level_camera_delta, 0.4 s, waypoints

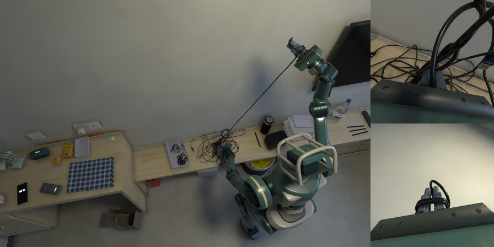R 412 792 843, -75 -37 55, 40 -91 -8, 9. L 156 1913 920, -37 40 84, 91 0 41, 7. Base. Camera 1998, -6 86 50, 100 7 0

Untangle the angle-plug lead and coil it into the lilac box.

R511494499500500500491 L497504498499500500493 B500500500
